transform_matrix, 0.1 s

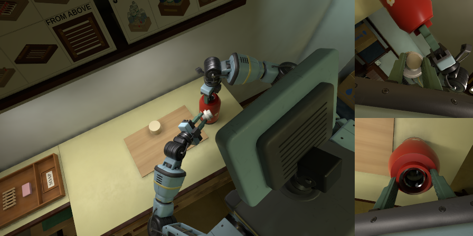R 578 -158 1003, 0 1 -100, 26 -97 -1, 60. L 500 -33 1036, 26 -95 -18, 66 3 75, 29. Base. Camera 177 263 1853, 43 -23 -87, -62 -78 -10
right matrix: 0.966 0.260 -0.004 0.578 0.260 -0.966 0.007 -0.158 -0.002 -0.007 -1.000 1.003; gripper: 0.060
left matrix: 0.710 0.656 0.255 0.500 0.313 0.030 -0.949 -0.033 -0.630 0.754 -0.184 1.036; gripper: 0.029
base: 0.000 0.000 0.000

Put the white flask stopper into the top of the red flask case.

right matrix: 0.982 -0.189 -0.013 0.578 -0.189 -0.982 0.004 -0.158 -0.013 -0.001 -1.000 0.993; gripper: 0.050
left matrix: 0.710 0.657 0.255 0.501 0.313 0.030 -0.949 -0.033 -0.631 0.754 -0.184 1.036; gripper: 0.000
